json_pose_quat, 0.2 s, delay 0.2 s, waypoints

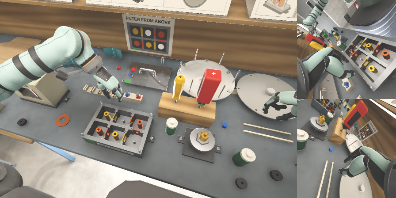R 457 -257 955, 0 0 -100, 46 89 0, 12, tips 12 22 105, 13 57 106, 6 36 62. L 391 238 953, -2 1 -100, 14 99 1, 18, tips 13 -18 105, 13 -61 105, 5 -36 62. Base. Head 17 46. Camera 139 23 1350, 56 20 -80, 28 -96 -4
{"right": {"position": [0.457, -0.257, 0.955], "rotation": [0.002, 0.235, 0.972, -0.001], "gripper": 0.012, "thumb": [0.012, 0.022, 0.105], "index": [0.013, 0.057, 0.106], "middle": [0.006, 0.036, 0.062]}, "left": {"position": [0.391, 0.238, 0.953], "rotation": [0.010, -0.071, -0.997, -0.003], "gripper": 0.018, "thumb": [0.013, -0.018, 0.105], "index": [0.013, -0.061, 0.105], "middle": [0.005, -0.036, 0.062]}, "base": [0.000, 0.000, 0.000], "head": [0.291, 0.801]}

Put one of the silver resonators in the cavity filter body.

{"right": {"position": [0.457, -0.257, 0.954], "rotation": [0.002, 0.228, 0.974, 0.004], "gripper": 0.013, "index": [0.013, 0.057, 0.105]}, "left": {"position": [0.427, 0.233, 0.954], "rotation": [0.007, 0.003, -1.000, 0.022], "gripper": 0.017, "index": [0.013, -0.060, 0.106], "middle": [0.005, -0.036, 0.061]}, "base": [0.000, 0.001, 0.000], "head": [0.293, 0.801]}
